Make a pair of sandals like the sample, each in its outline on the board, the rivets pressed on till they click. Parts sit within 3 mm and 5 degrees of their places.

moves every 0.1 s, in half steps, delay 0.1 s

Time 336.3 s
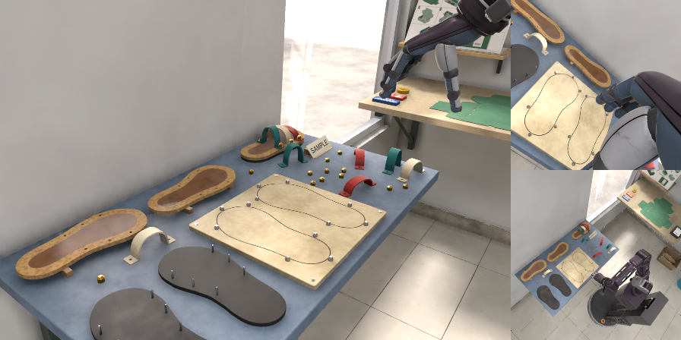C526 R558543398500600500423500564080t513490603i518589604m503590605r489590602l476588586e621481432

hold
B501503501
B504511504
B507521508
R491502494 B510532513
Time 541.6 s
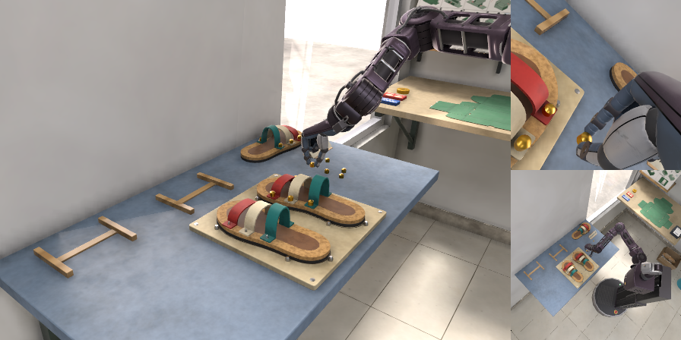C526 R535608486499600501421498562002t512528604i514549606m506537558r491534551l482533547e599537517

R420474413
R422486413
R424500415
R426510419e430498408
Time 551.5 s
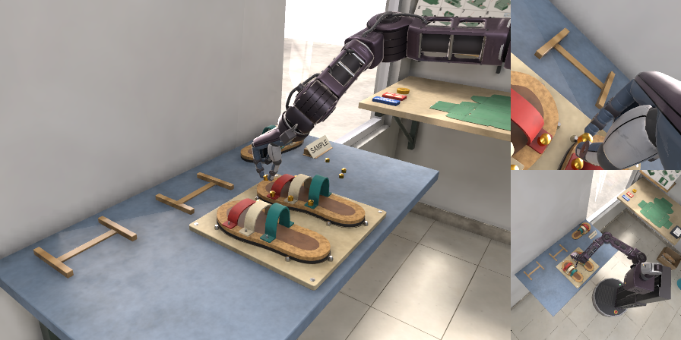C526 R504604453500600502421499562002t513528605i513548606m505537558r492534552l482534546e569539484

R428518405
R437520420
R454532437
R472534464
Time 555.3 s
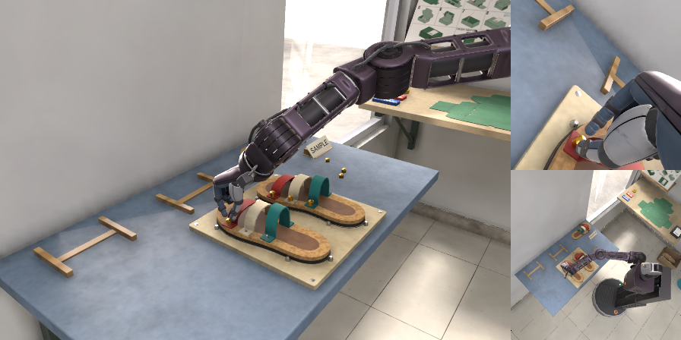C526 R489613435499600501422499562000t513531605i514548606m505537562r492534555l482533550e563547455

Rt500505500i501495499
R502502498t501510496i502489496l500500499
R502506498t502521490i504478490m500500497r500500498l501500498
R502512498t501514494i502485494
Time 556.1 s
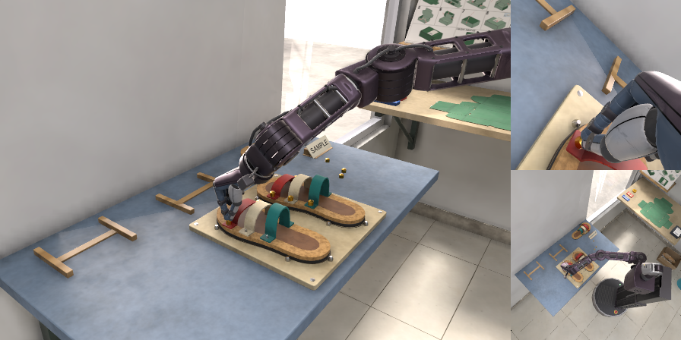C526 R489615434498600501421498562000t510537604i515541605m505537558r492534552l483533547e563549453

R502536502t505516494i503483492m500500498r499500498
Rt504510496i502489495m500500499l500501499
Rt504507498i501492497m500500501r500501500l500501500
Rm500500502l500501501
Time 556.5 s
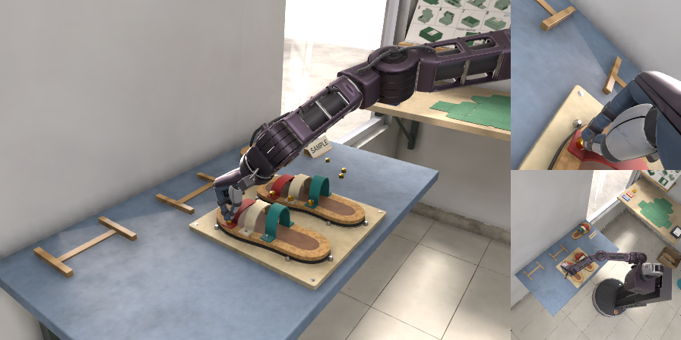C526 R489615434497600501421497562000t510537604i515543605m505537556r492534551l482533545e563549453

R500532502m500500502r500500501
R502514504m500500502r500500501l500500501
R502494504t504506499
R505476508t504501499i501496498m500500502r500500502l500500501
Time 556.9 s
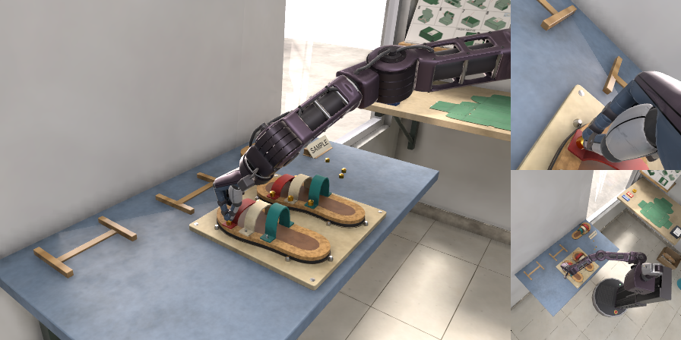C526 R489614434499600501421499562000t510536604i514543605m505537558r492535552l482534547e563548454

R513460511t503493500i499506500m500500503r500499502l500499502
R536448530502498500500t502488500i498515501m500500503r500499503l501499502
R557448550502494500500t502488500i499513500r500500502l501499502
R573460571502492498500e524432613
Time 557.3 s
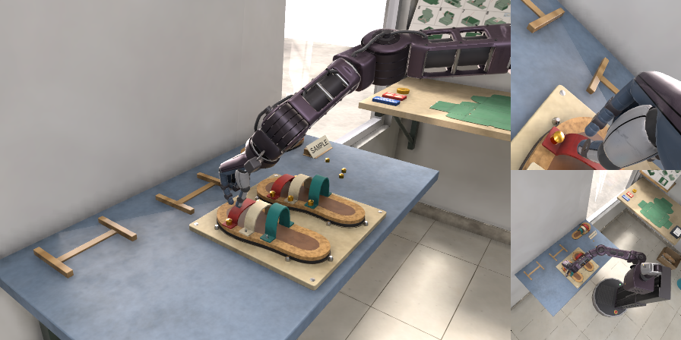C526 R493607439499600501421498561004t512528604i513552606m505537562r492534554l482533549e563542462

R586474582504490496500t500496500l500500501
R592488588504488496500e547452611
R594498588504488496500
R592504588504490496500
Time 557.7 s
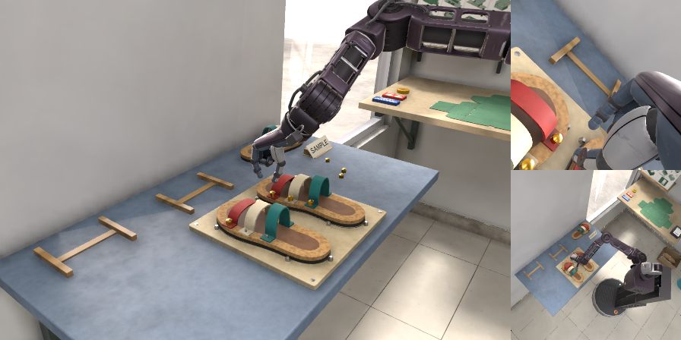C526 R511602456500600503416498555012t513522604i513557605m505537562r492534555l482533550e570531486

R592508586504490496500
R592514586504488496500
R590518584504488498500
R590522586506488498500
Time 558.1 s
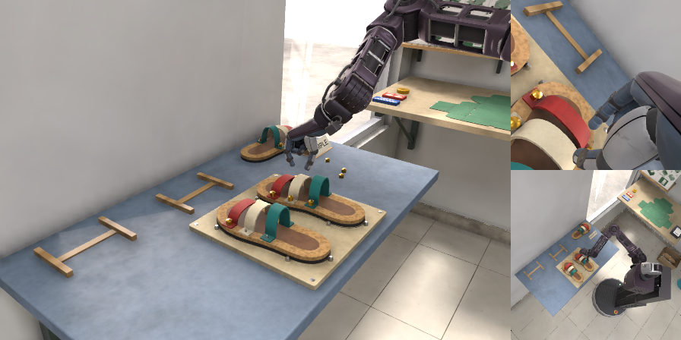C526 R531605477501600506412498547012t512522604i513557605m505537562r492534555l482533550e589530510

R590526584506488496500
R588530580504490496500
R581534575502492498500
R571534565502494500500
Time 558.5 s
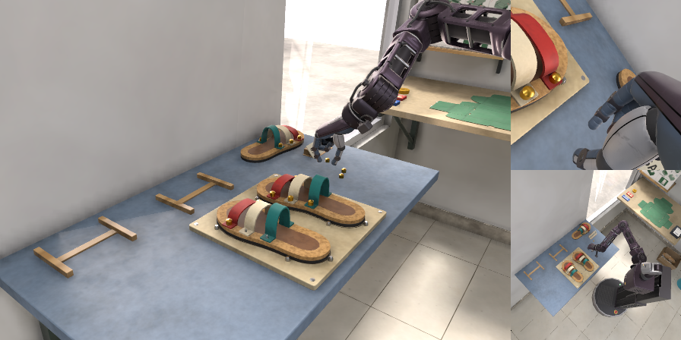C526 R549611494502600509408499540012t512522604i513557605m505537562r492534555l482533550e611534524

R555534550502496500500
R534530532
R519524517e536530506
R507514508e524526504
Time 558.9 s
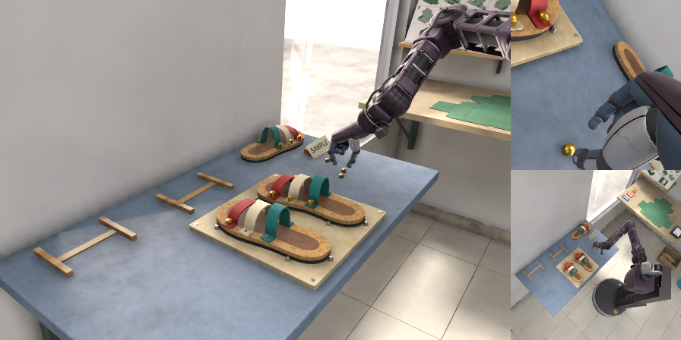C526 R557617502502600510408498538012t512522604i513557605m505537562r492534555l482533550e622539527

hold
hold
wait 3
R500500496
hold
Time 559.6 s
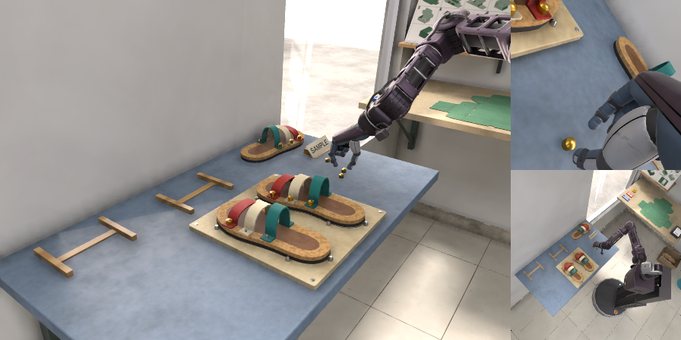C526 R558618502502600510408498538012t512522604i513557605m505537562r492534555l482533550e623540527

hold
R500500498
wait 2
R500510498
R500520498502500500500
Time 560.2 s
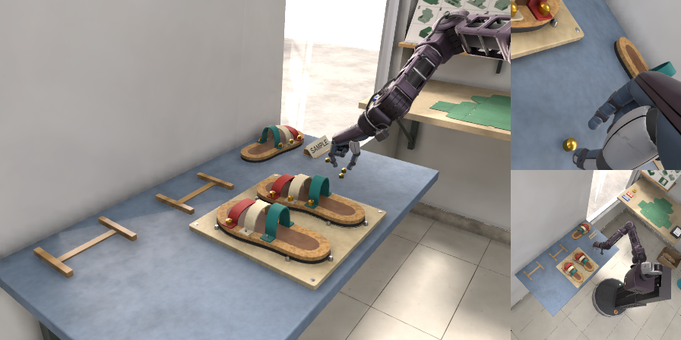C526 R558619502502599510408498538012t512522604i513557605m505537562r492534555l482533550e623540527

R500524498
R500524498t500505500i500496500
R500520500
R500514500t500505500i500496500
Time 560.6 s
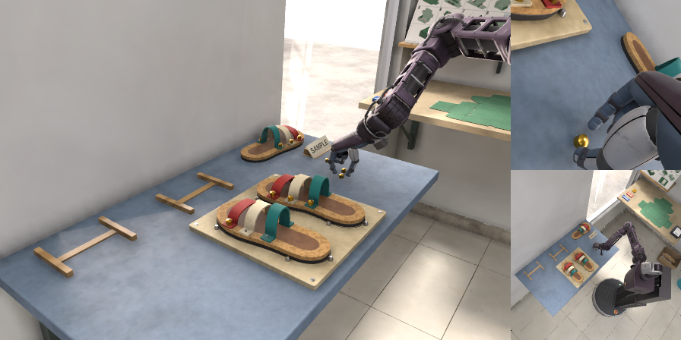C526 R558624502502599510408498538008t513525604i513554605m505537562r492534555l482533550e620542526

Rt500504500i500496500
R500504498t500504500i500496500
Rt500504500i500495500
Rt501505500i501495500
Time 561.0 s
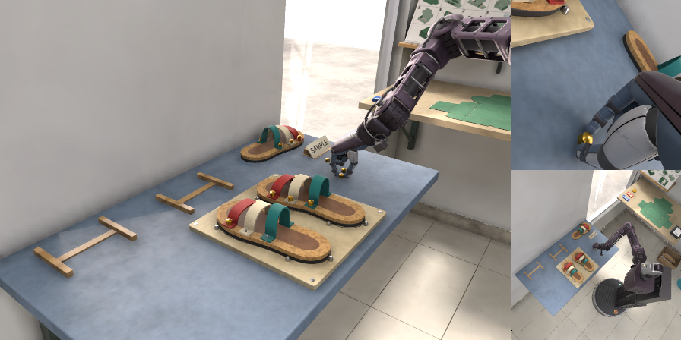C526 R558624502502599510408498538004t512527605i513550606m505537562r492534555l482533550e620543526

Rt501503499i500498499
Rt502506498i501496498m500499499r500500499l500501499
Rm500500497r500500497l500500498
R498494496t502508498i501495499
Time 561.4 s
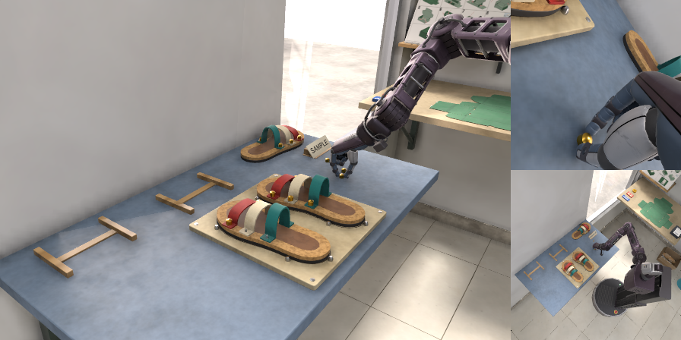C526 R558624502502599510408498538003t512527605i514548605m505537561r492534554l482533549e620543526

R491478491m500500497l500500498
R478458473500502500500
R461442451t500506499r500501499
R443436428502504500500
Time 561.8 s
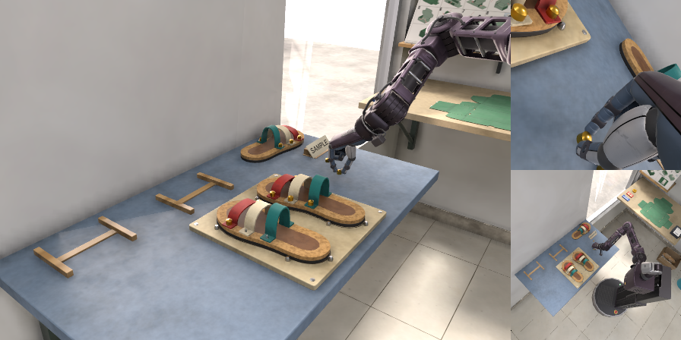C526 R553617497503599510408498539001t513529605i514549606m505537558r492534552l482533547e616541525

R430440412502508500500e401478462
R426448405500510500500e388478445
R421452401500508500500e385464433
R423460401500508500500
